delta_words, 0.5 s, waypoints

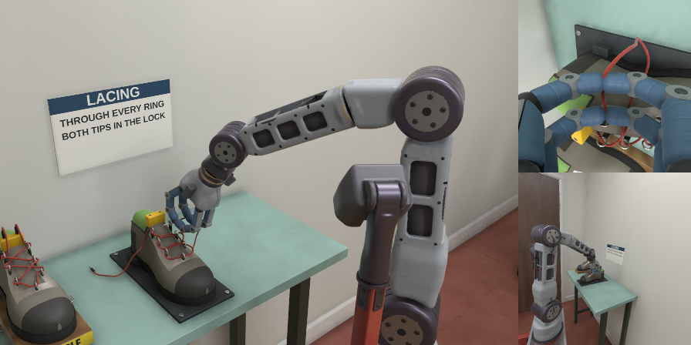R -163 582 1005, -48 84 24, 62 52 -59, 0, tips 19 -6 130, 18 5 130, -18 7 130, -18 -7 130. Base. Camera 697, 1 41 91, 100 -2 0

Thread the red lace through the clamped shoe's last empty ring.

R left 3 down 2 near 1 tipnear 3 ccw 2 tipleft 4t500506496i500490494m500490494r500510494 B500500500
